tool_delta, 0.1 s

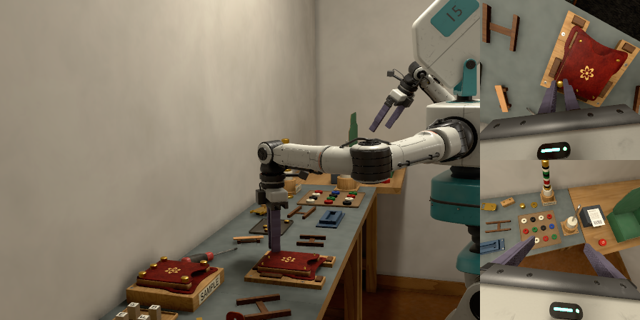R 553 207 1988, -43 82 38, 66 0 75, 128. L 77 453 1316, 0 100 1, 20 1 -98, 17. Base. Camera 1338, -1 16 99, 100 4 0

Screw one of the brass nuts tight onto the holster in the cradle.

R500500500 L501501501500500504490 B500500500
